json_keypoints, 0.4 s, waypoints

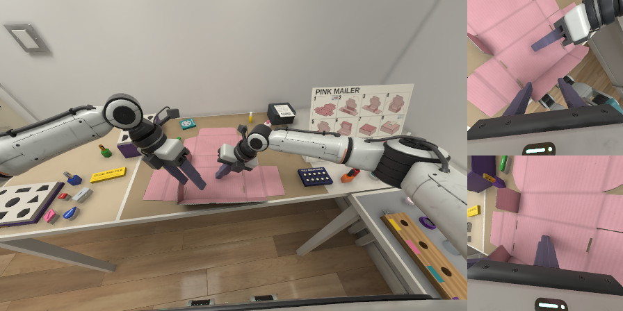R 516 34 817, 15 50 -85, 4 -86 -50, 0. L 423 109 911, -6 -35 -93, -48 -81 34, 70. Base. Head -3 47. Camera 146 -5 1320, 68 -4 -73, -5 -100 0
{"right": {"points": [497.6, -26.4, 918.8, 515.2, 42.8, 821.8, 516.0, 25.5, 811.7]}, "left": {"points": [430.4, 151.6, 1023.5, 401.6, 73.0, 926.4, 445.1, 145.8, 896.3]}, "base": [0.0, 0.0, 0.000], "head": [-0.054, 0.819]}

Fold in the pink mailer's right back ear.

{"right": {"points": [496.2, -27.6, 898.3, 512.4, 38.4, 798.8, 513.0, 20.8, 789.3]}, "left": {"points": [422.5, 154.2, 1017.4, 372.0, 87.9, 920.1, 451.4, 123.0, 896.6]}, "head": [-0.052, 0.820]}
